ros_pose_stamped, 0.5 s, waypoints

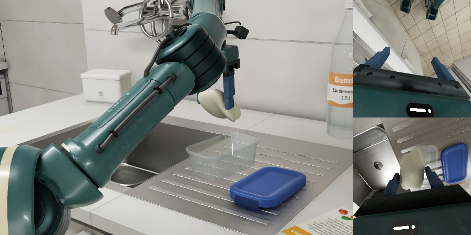R 468 -554 143, 6 -7 -100, -77 -64 0, 66. L 351 -32 180, 0 0 -100, 0 100 0, 110. Camera -537 -361 415, 95 -10 -29, -12 -99 -4
right_pose: {position: {x: 0.4680, y: -0.5535, z: 0.1435}, orientation: {x: 0.905, y: -0.424, z: 0.043, w: 0.018}}
right_gripper: {position: 0.0664}
left_pose: {position: {x: 0.3514, y: -0.0324, z: 0.1805}, orientation: {x: 0.001, y: -1.000, z: 0.000, w: 0.000}}
left_gripper: {position: 0.1100}

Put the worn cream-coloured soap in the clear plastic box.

right_pose: {position: {x: 0.4371, y: -0.5588, z: 0.1264}, orientation: {x: 0.947, y: -0.314, z: -0.070, w: -0.001}}
right_gripper: {position: 0.0577}
left_pose: {position: {x: 0.3513, y: -0.0323, z: 0.1805}, orientation: {x: 0.001, y: -1.000, z: 0.000, w: 0.000}}
